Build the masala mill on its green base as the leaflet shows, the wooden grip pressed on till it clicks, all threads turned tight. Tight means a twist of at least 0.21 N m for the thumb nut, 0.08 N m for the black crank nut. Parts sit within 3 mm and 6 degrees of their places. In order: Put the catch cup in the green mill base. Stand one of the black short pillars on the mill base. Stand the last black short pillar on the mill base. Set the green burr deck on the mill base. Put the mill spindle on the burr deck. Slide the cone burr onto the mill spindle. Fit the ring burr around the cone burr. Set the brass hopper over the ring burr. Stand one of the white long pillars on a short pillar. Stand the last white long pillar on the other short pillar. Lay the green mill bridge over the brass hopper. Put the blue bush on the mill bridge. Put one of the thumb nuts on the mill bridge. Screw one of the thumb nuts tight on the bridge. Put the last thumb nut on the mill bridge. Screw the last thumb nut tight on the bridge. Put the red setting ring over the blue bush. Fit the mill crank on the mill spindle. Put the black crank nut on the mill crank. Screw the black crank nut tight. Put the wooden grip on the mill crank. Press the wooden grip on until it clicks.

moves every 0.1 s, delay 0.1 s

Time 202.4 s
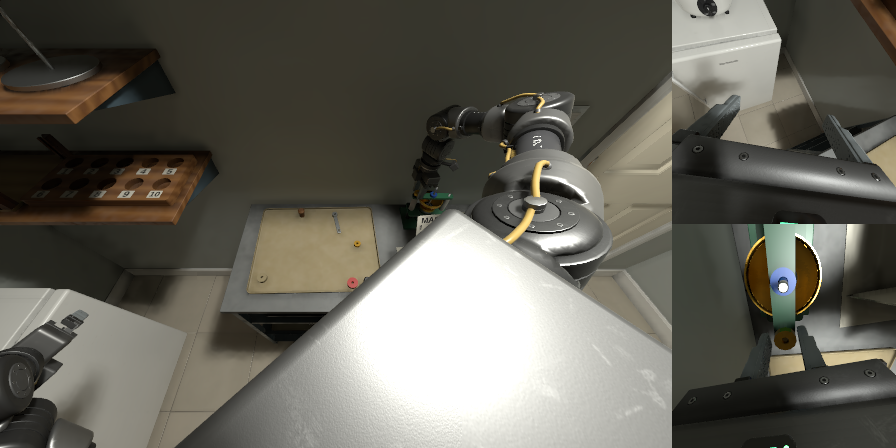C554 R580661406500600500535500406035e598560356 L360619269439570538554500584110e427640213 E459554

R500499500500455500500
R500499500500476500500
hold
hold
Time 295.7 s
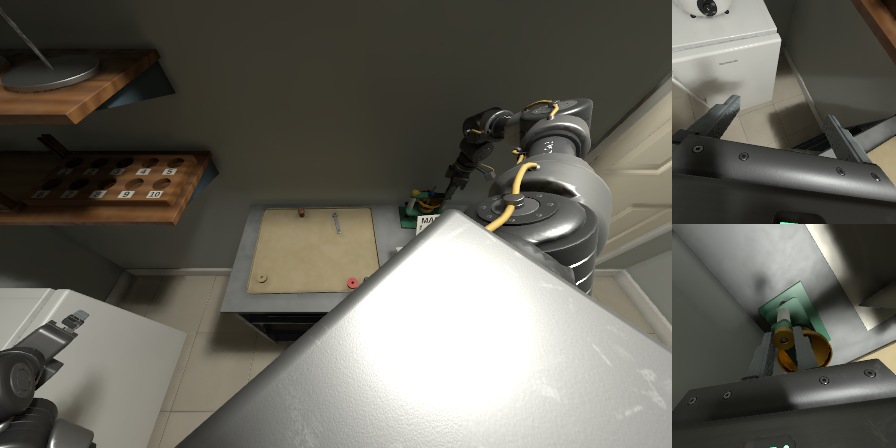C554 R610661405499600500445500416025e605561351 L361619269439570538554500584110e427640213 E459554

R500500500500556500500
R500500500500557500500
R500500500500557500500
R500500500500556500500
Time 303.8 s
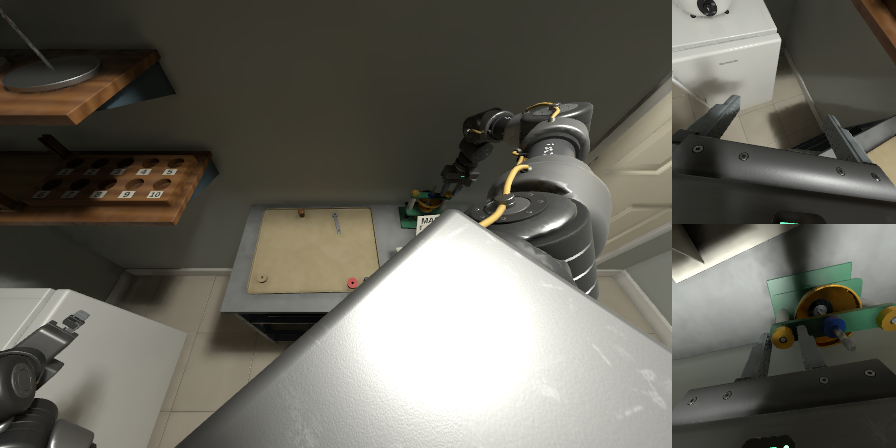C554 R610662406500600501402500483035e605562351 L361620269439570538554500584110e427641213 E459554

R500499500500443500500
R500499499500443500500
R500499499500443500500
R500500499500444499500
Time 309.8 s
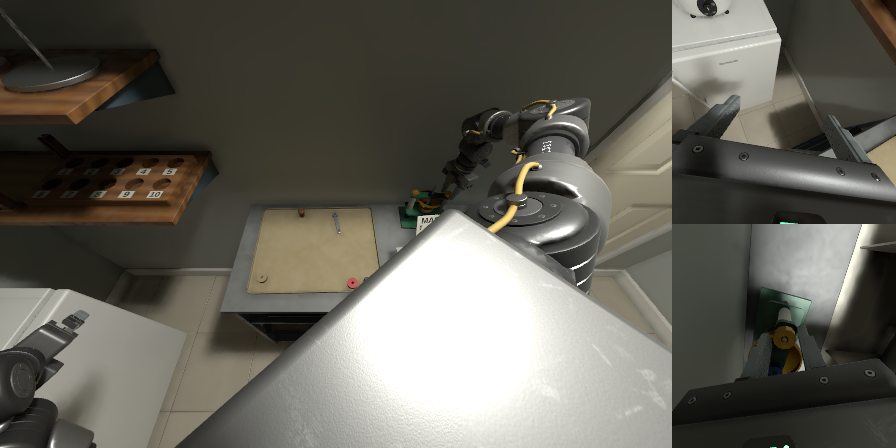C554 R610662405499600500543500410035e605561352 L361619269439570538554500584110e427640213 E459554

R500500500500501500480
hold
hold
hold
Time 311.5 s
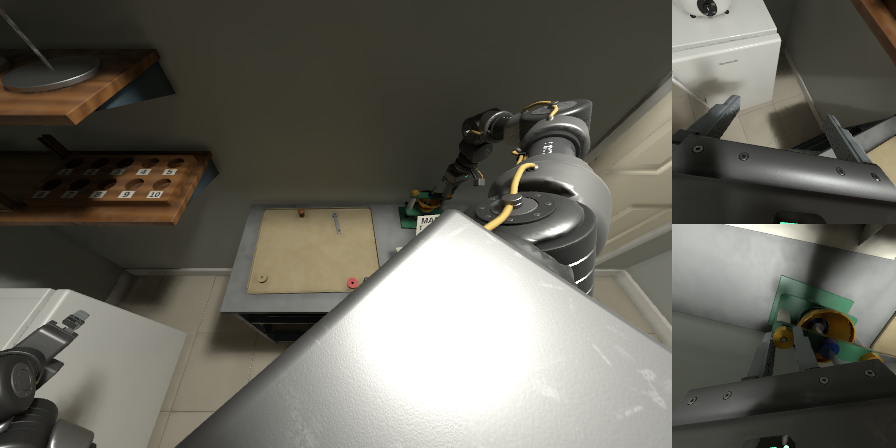C554 R610662406500600501405500470025e605562351 L361620269439570538554500584110e427641213 E459554

R500499500500557500500
R499499500500557500500
R499499500500557500500
R499500500500556500500
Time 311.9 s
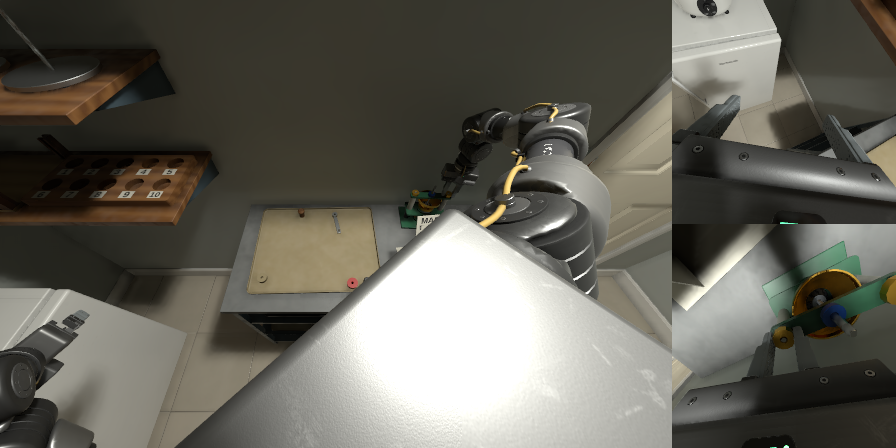C554 R610662406500600500411500546025e605563351 L361620269439569538554500584110e427641213 E459554

R499500500500555500500
R499500500500544500500
R499499500500524500500
R499499500500509500500
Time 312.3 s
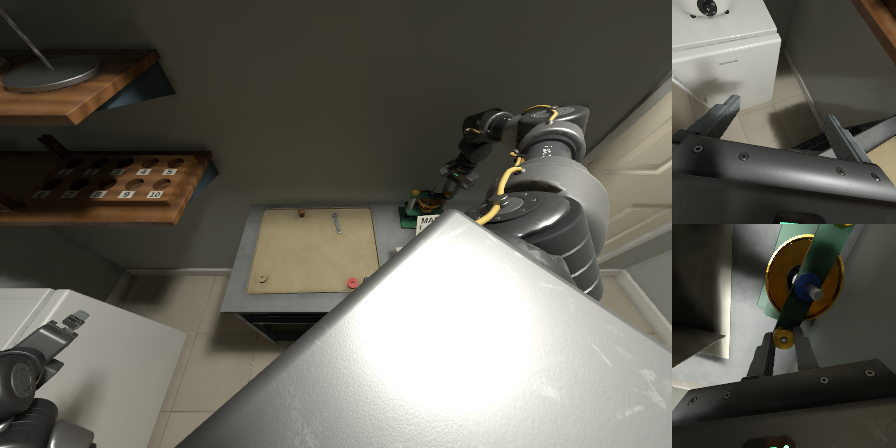C554 R610662406501600500450500587025e604564351 L361620269439569538554500584110e427641213 E459554

hold
hold
R499499500500501500510
hold
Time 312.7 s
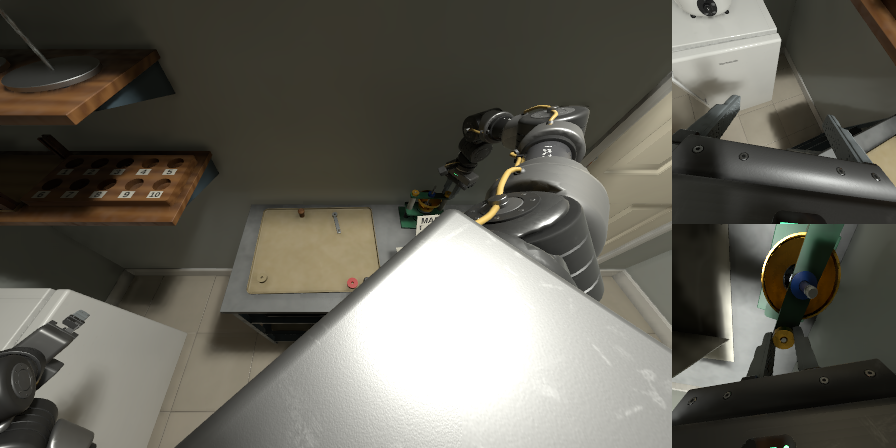C554 R610662405501600500451500587025e604564351 L361620269439570538554500584110e427641213 E459554

hold
hold
R500500499500496500500
R500500499500479500500
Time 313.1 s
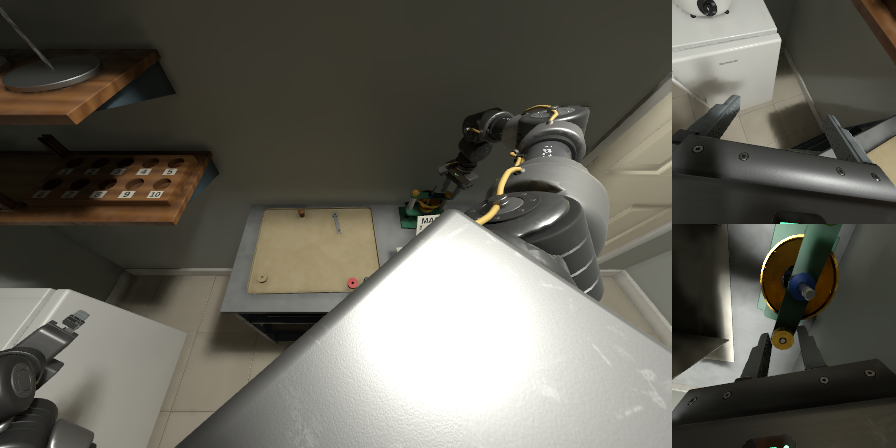C554 R610662406501600500450500587035e605564351 L361620269439570538554500584110e427641213 E459554

R500500500500460500500
R500500500500448500500
R500500500500445500500
R500500500500445500500
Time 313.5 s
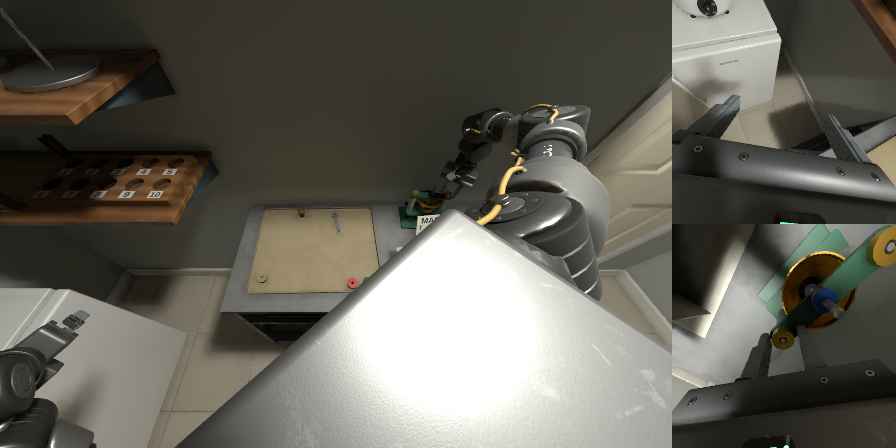C554 R610662406500600501406500533035e605563351 L361620269439570538554500584110e427641213 E459554

R500500500500444500500
R500500499500445500500
R500499500500449500500
R500499500500466500500
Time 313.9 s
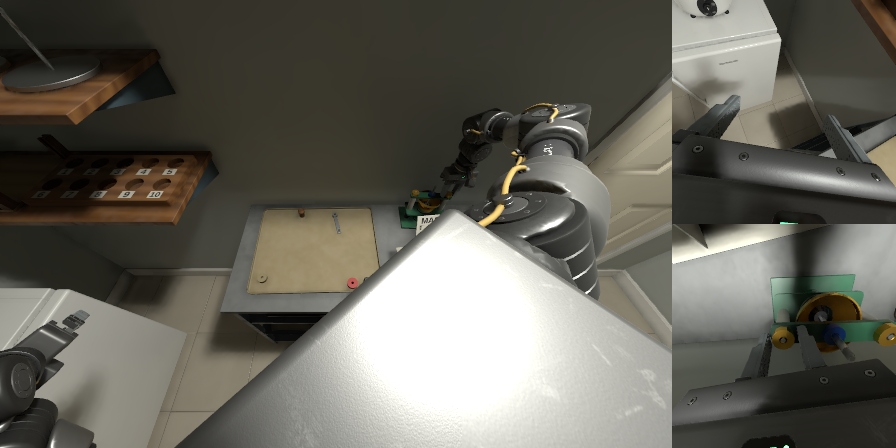C554 R610662406500600501407500463035e605563351 L361620269439570538554500584110e427641213 E459554

hold
R500500499500497500500
R500500499500500500480
hold
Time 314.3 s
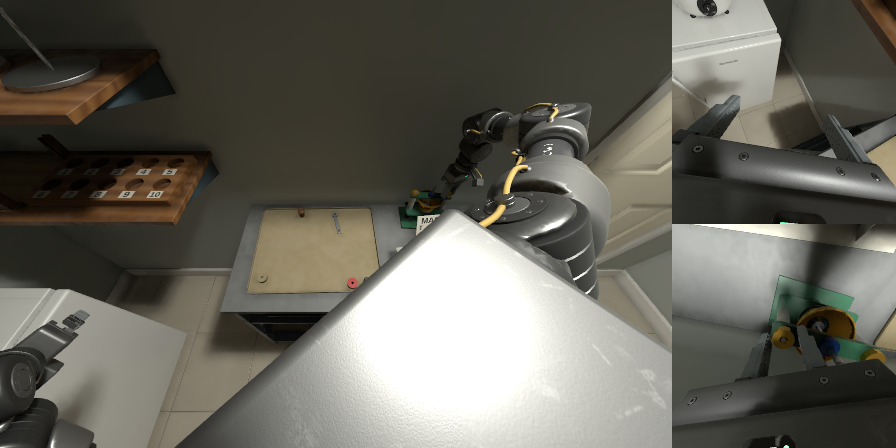C554 R610662405500600501410500457035e605562351 L361620269439570538554500584110e427641213 E459554

hold
hold
R499500500500502500500
R499500500500512500500
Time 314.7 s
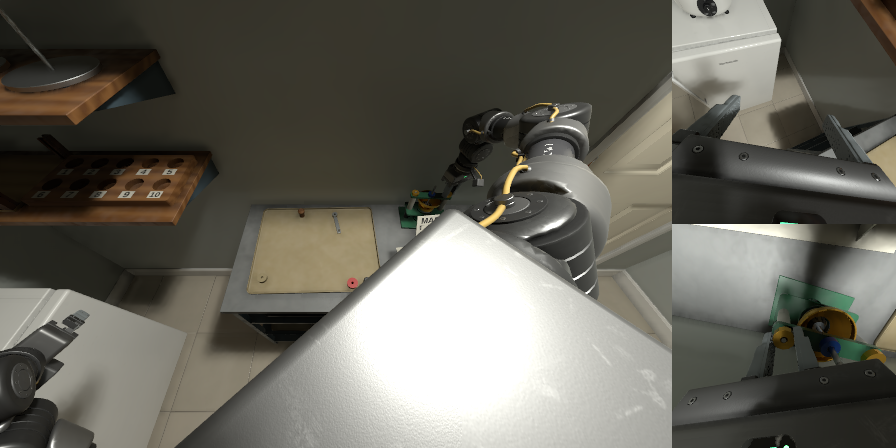C554 R610662405500600501410500457025e605562351 L361620269439570538554500584110e427640213 E459554

R500500500500524500500
R500500500500531500500
R500500500500531500500
R499499500500522500500e500497501
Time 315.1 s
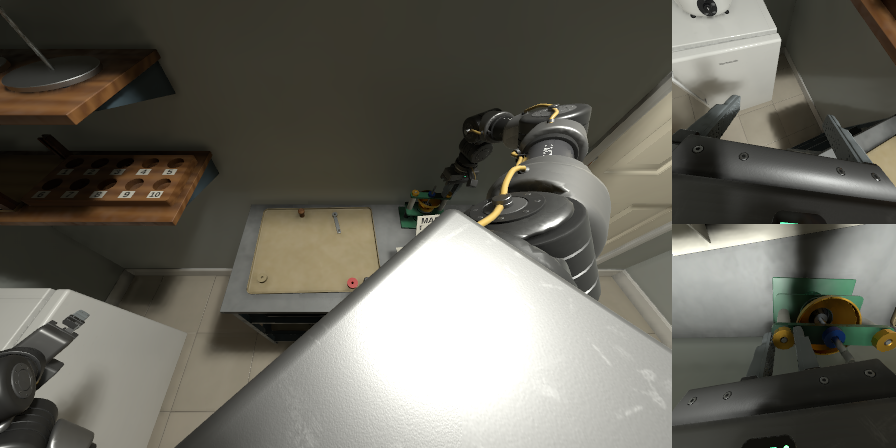C554 R610662406500600501400500490027e605563351 L361620269439570538554500584110e427641213 E459554

hold
hold
hold
hold
R499499500500501500513
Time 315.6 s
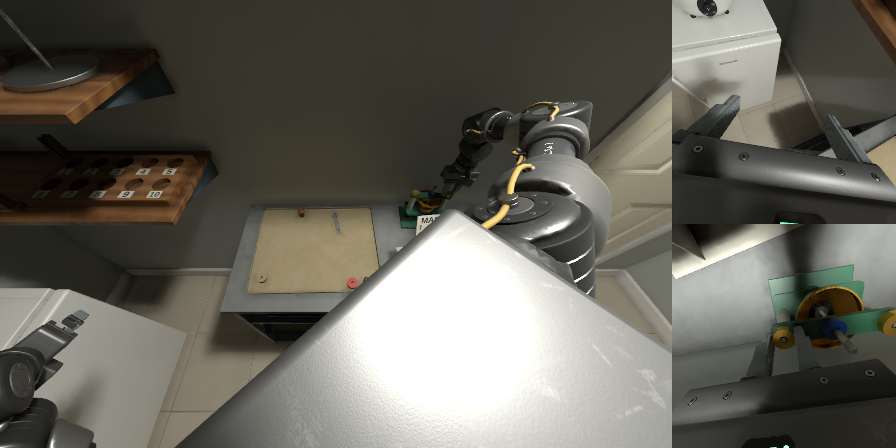C554 R610662406500600501400500498027e605562351 L361619269439570538554500584110e427640213 E459554

hold
hold
hold
R501497499
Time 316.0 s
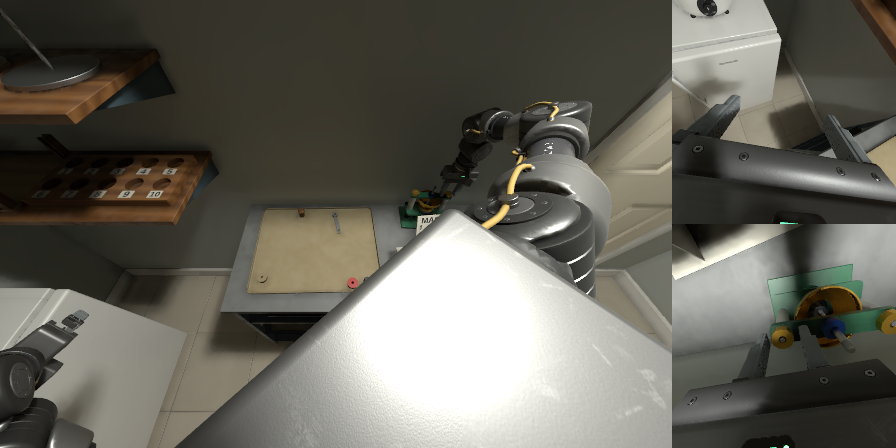C554 R610661406500600501400500499040e605562351 L361619269439570538554500584110e427640213 E459554

R501491499
R499479499500499500500
R496465499500498500500
R491455496500494500500
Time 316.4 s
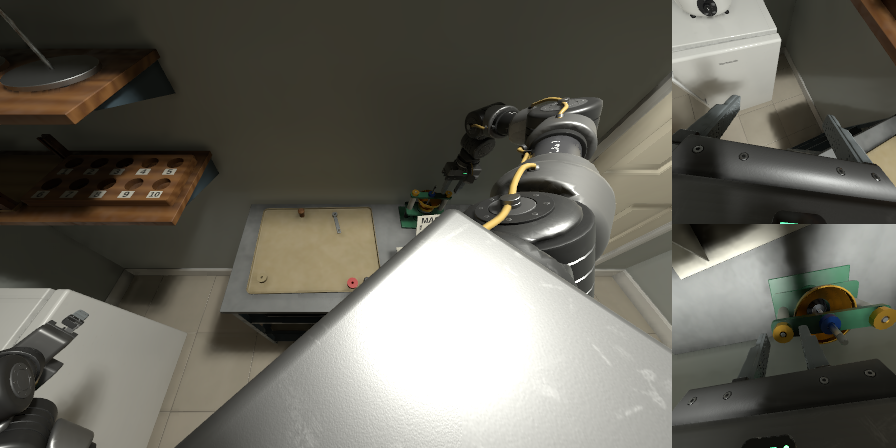C554 R609654405500600501400500498040e607558349 L361619269439570538554500584110e427640213 E459554

R482451491500487500500
R470461485500478500500
R459477480500470500500
R451495477499465500503
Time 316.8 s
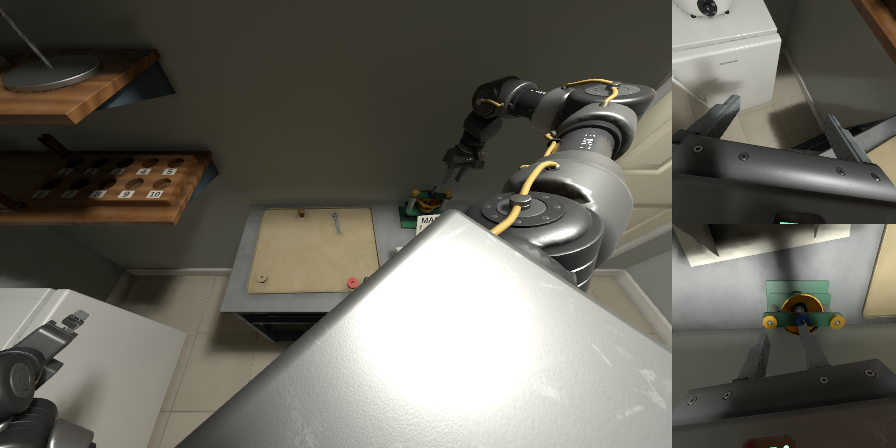C554 R599639401500600501404501472040e613551345 L361619269439569538554500584110e427640213 E459554

R449508476499463500500
R449517475499463500500
R451520473499463501500
R452519471499464501500
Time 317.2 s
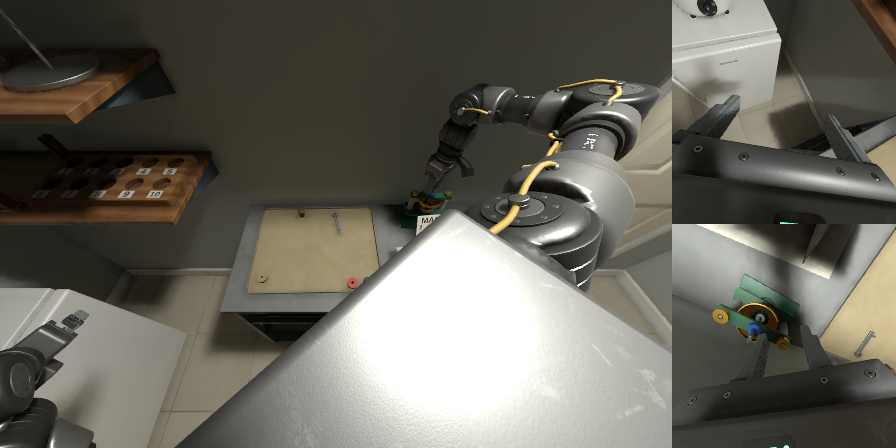C554 R579644391500600500430500428043e613552345 L361619269439570538554500584110e427640213 E459554

R454518469500464500500
R454518467500463500503
R456517465500463500500
R457516464499464501503
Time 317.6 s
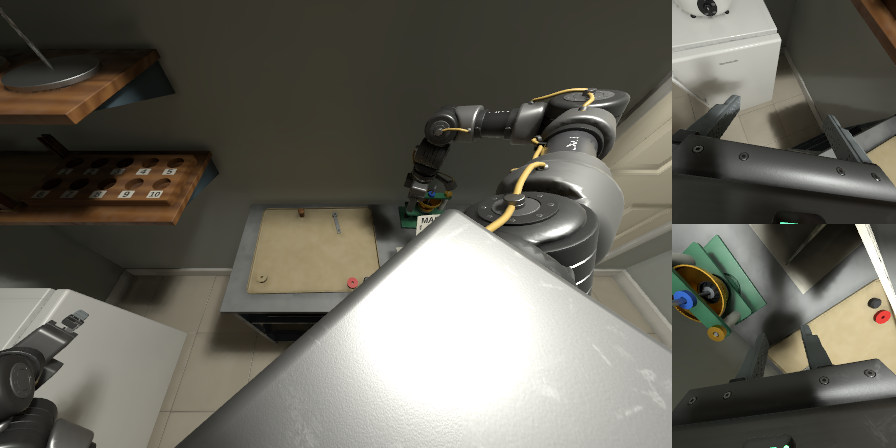C554 R561651378500600501474501403046e608557350 L361619269439570538554500584110e427640213 E459554

R458516463499464500500
R459516461500464500500e476517516
R460515460500464500500
R460514460500464501500
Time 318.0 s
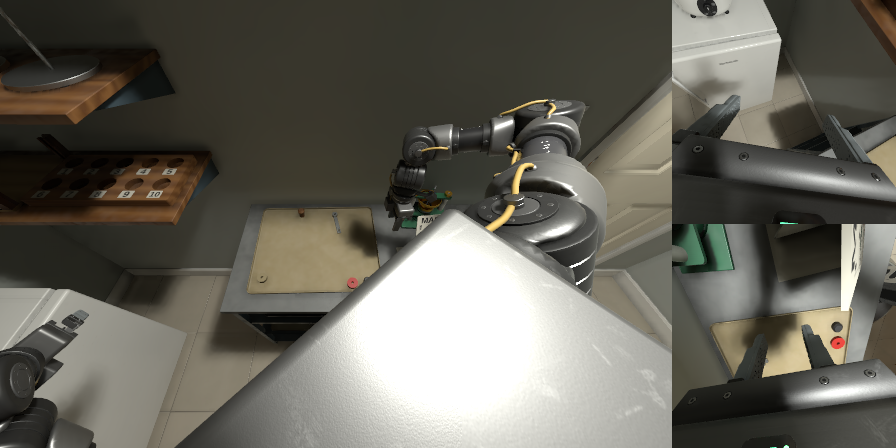C554 R545657363500600500523500403047e599564355 L361619269439570538554500584110e427640213 E459554

R461514459499464500503
R462514458500465500504
R462515458500464500500e453524517
R462519459500465500500e446520518
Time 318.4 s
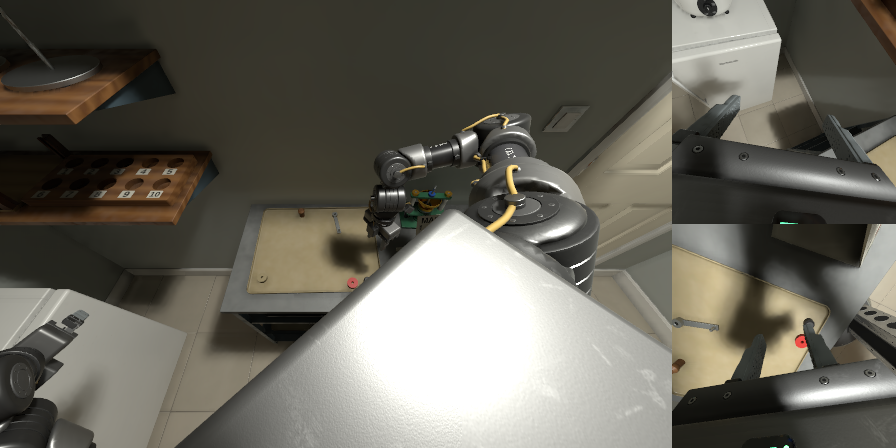C554 R529663346500600500567500426051e584574362 L361619269439570538554500584110e427640213 E459554

R464524463500468500500e443519515
R469533466500472500500e449528506
R475542472500476500500e461534497
R483548480499483500500
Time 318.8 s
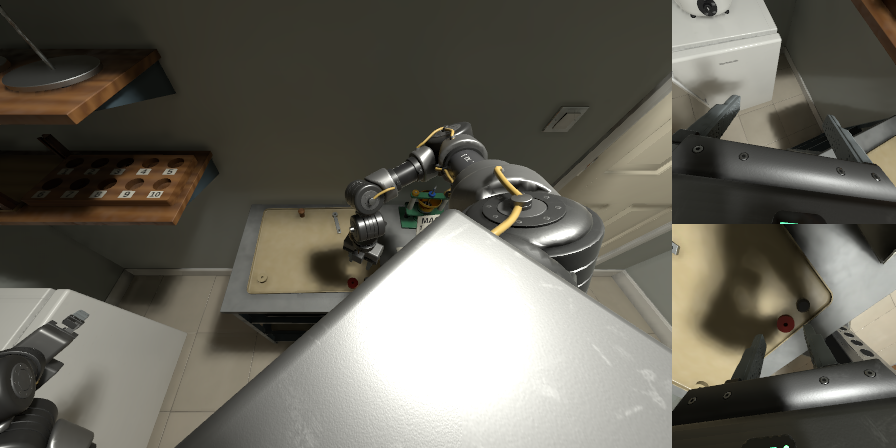C554 R516678332500600500592500461051e564585365 L361620269439570538554500584110e427641213 E459554

R490547489500490500500
R496541494500495500500
R499529498
R500517500
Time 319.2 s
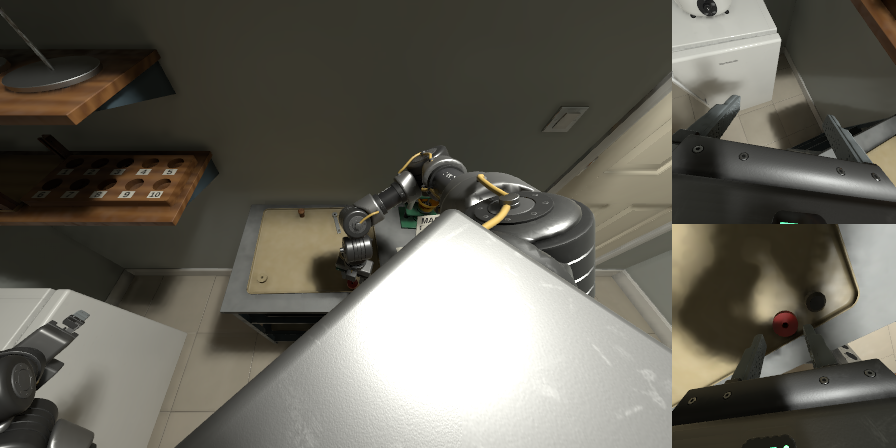C554 R514693330501600500595499467051e560595360 L361620269439570538554500584110e427641213 E459554

hold
hold
hold
hold
hold
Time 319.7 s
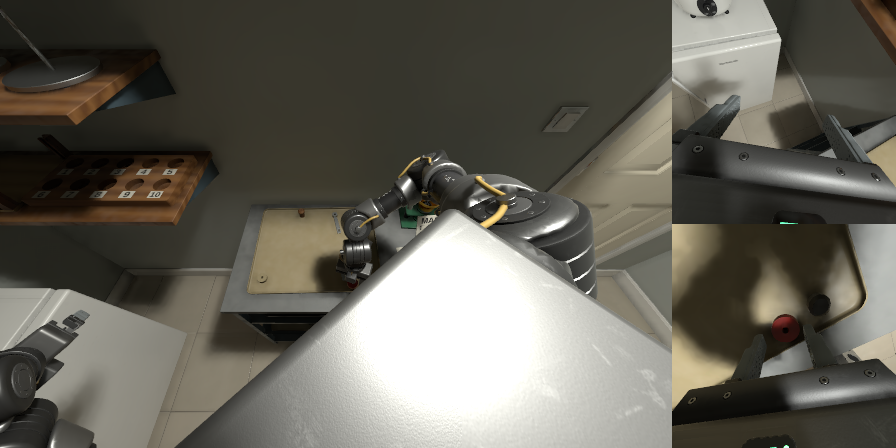C554 R514694330500600500594500467051e561596360 L361620269439570538554500584110e427641213 E459554

hold
hold
R500501499
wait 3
R501502500
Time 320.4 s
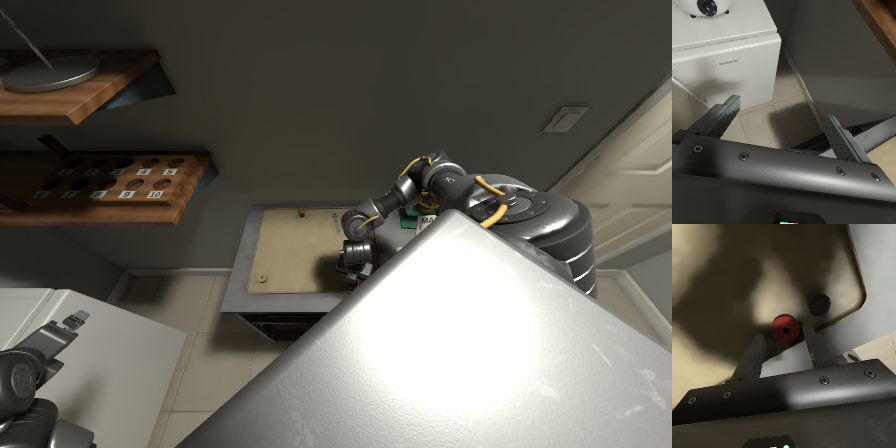C554 R514694330500600500594500467051e561596360 L361620269439570538554500584110e427641213 E459554

R502506500
R502511500
R501515500
R500513500
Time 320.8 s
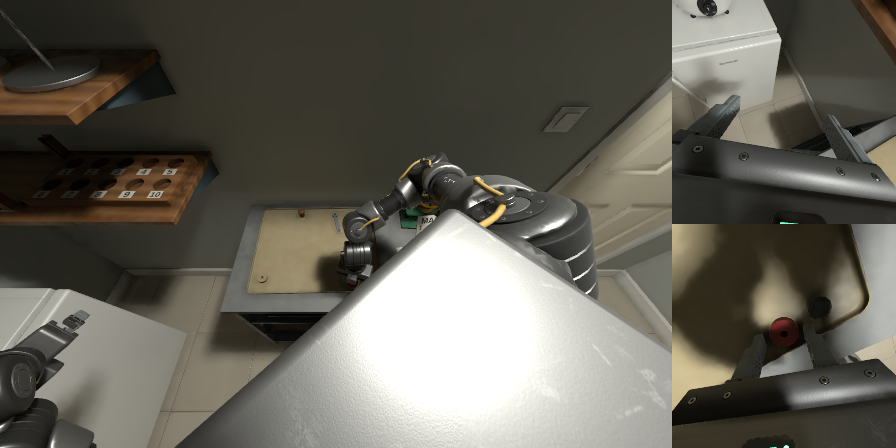C554 R514698330500600500594500467051e561598359 L361620269439570538554500584110e427641213 E459554

R500509500
R500505499
hold
R500500500
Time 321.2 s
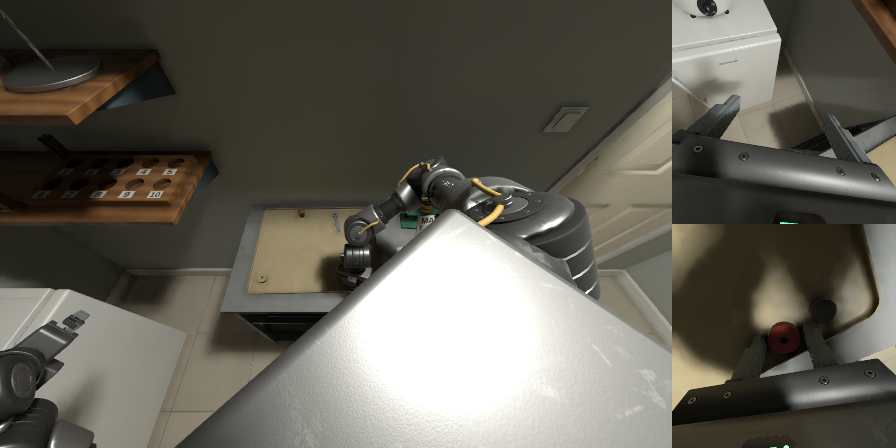C554 R515701329500600500594500467051e561599358 L361620269439570538554500584110e427641213 E459554

hold
R500499500500500501477
hold
R500500500
hold
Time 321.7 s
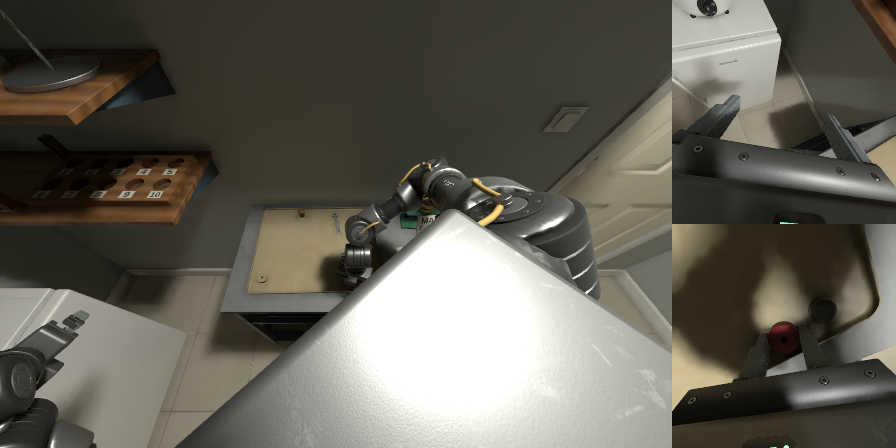C554 R515700329499600500594500467038e562599358 L361620269439570538554500584110e427641213 E459554

hold
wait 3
R500494501
R501487502500501500500
R506478509500504500500
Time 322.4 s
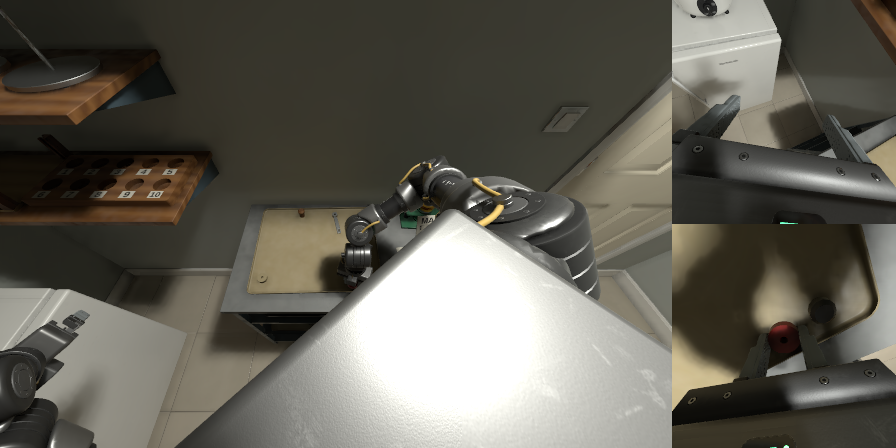C554 R515698330499600500594501467038e562598358 L361620269439570538554500584110e427641213 E459554

R514473518500507499500
R522473530500511500500
R527478539500514500500
R530481543500516500500e535468503
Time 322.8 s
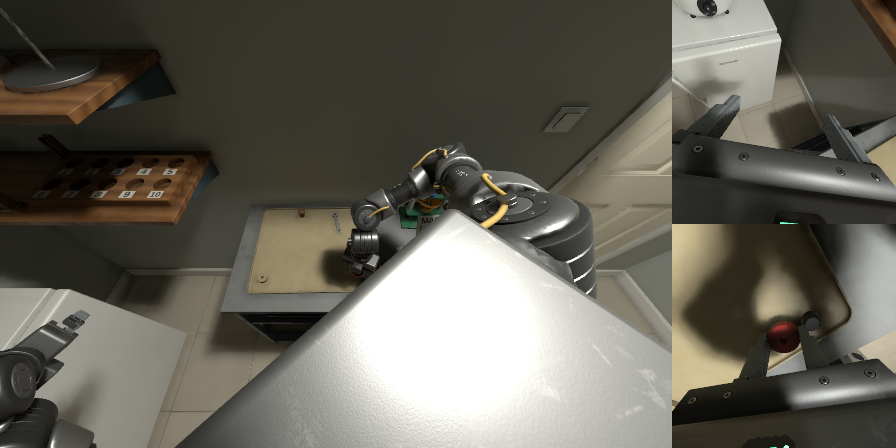C554 R522688340500600500589500454038e573588361 L361620269439570538554500584110e427641213 E459554

R530481545500517500500
R530482544500517500500
R530482543500517500500
R531481543500516500500
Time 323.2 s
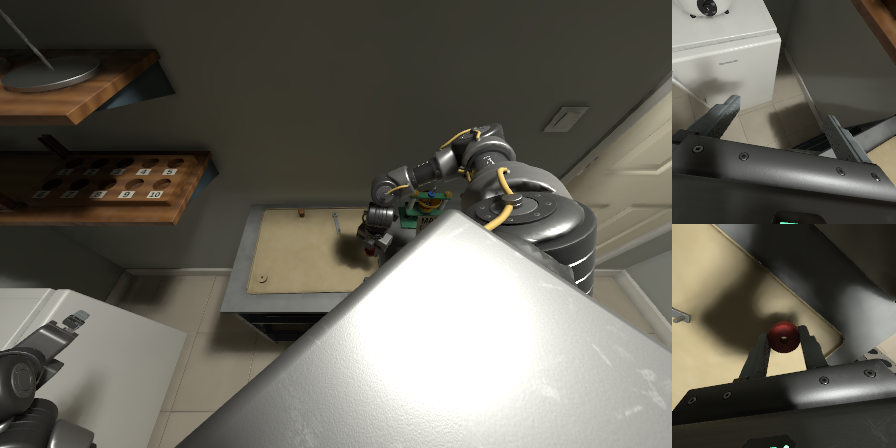C554 R534681358500600500576500435038e585577360 L361620269439570538554500584110e427641213 E459554

R532480542500516500500
R534479540500517499500
R534478539501517499500
R535477537500517500500
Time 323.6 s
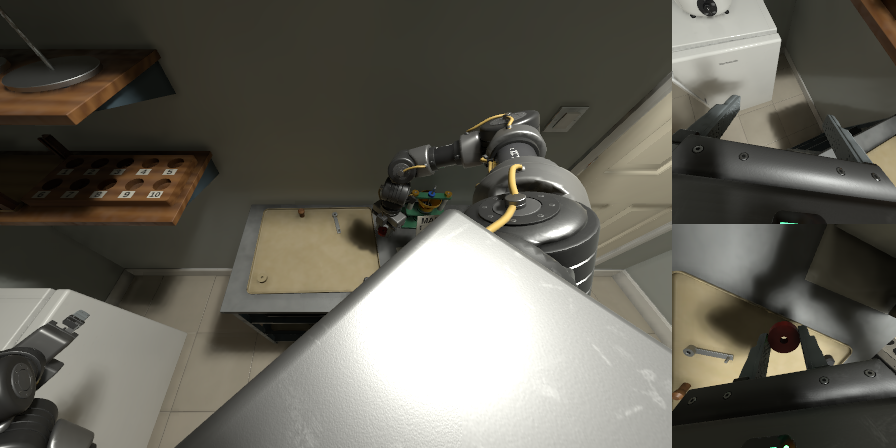C554 R547673374500600500559500419038e594568357 L361620269439570538554500584110e427641213 E459554

R536477536500517500500
R538476535500517500500
R538476532500516500500
R539475531501517500500
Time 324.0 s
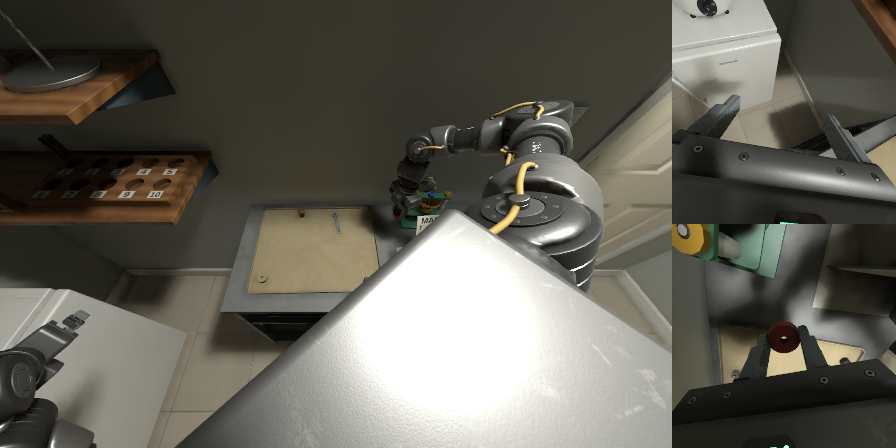C554 R562664388500600500539500408038e601562354 L361620269439570538554500584110e427641213 E459554

R539474530501517499500
R541473529500517499500
R540473527500516500500
R538475525500515500500
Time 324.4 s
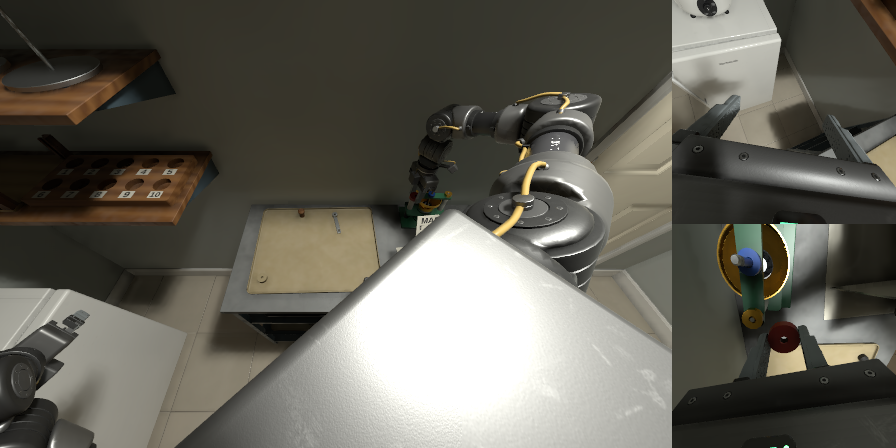C554 R578653399500600500517500401038e605557352 L361620269439570538554500584110e427641213 E459554

R533479520500513500500
R524484514500510500500
R516489509500506499500
R507495504500503499500
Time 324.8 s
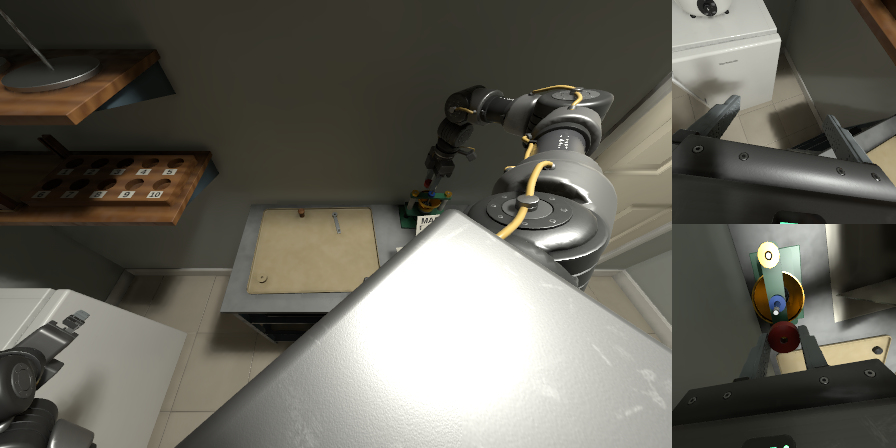C554 R588646406500600500502500400038e605556352 L361620269439570538554500584110e427641213 E459554

R502498502
R500500500
hold
hold
R504500500
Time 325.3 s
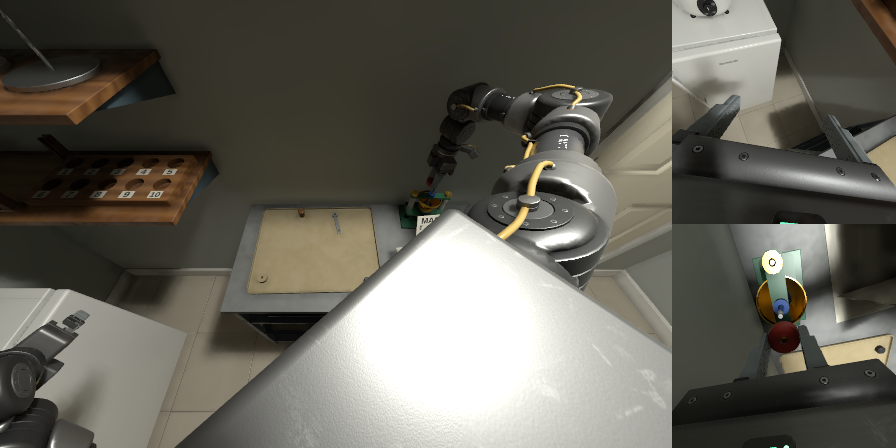C554 R589646406500600500501500400038e605556352 L361620269439570538554500584110e427641213 E459554

R508501500
R513502500
R514503500
R510506500
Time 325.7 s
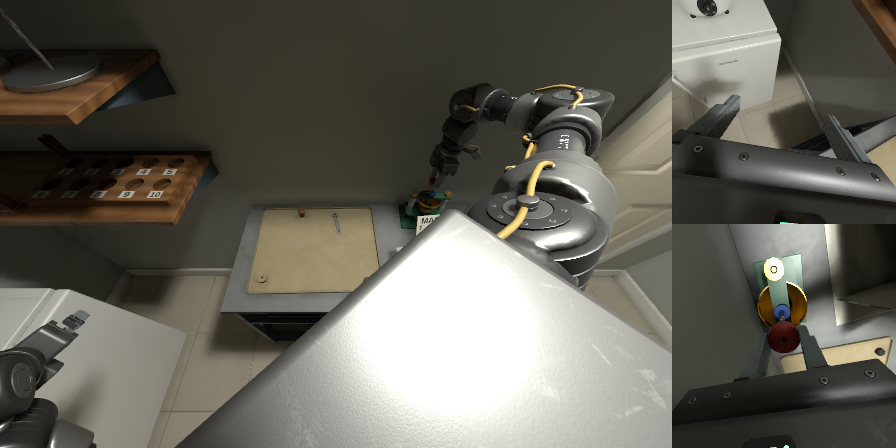C554 R593647406500600500501500400038e606556351 L361620269439570538554500584110e427641213 E459554

R505508500
R501509500
R499509500
R499512499
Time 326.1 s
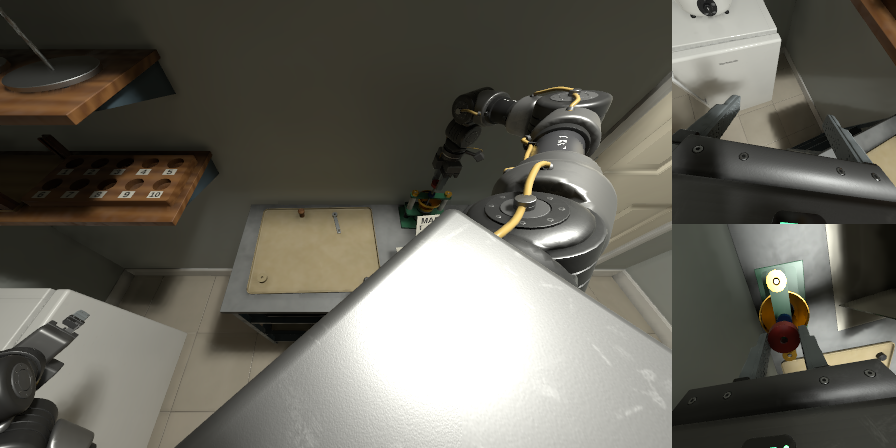C554 R594650406500600500501500400038e606557351 L361620269439570538554500584110e427641213 E459554

R500516500
R501519500
R500519500
R500515500
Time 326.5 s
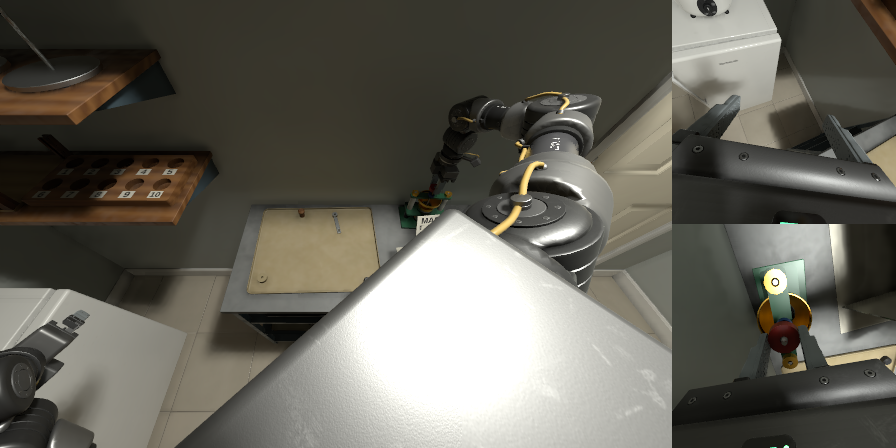C554 R594656406500600500501500400038e604560353 L361620269439570538554500584110e427641213 E459554

R500510500
hold
hold
hold
